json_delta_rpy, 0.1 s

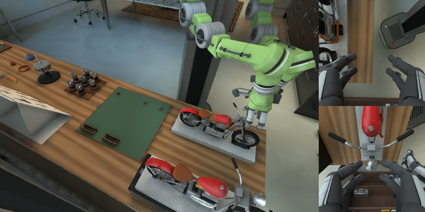R 620 41 199, 9 20 -98, -91 41 0, 41, tips 18 -28 146, 18 29 146, -18 26 146, -18 -25 146. L 471 113 133, -10 -22 -97, -91 42 0, 71, tips 19 44 146, 18 -43 147, -18 -43 147, -18 44 147. Base. Camera 989 -328 689, -66 1 -75, -1 100 2

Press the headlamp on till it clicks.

{}
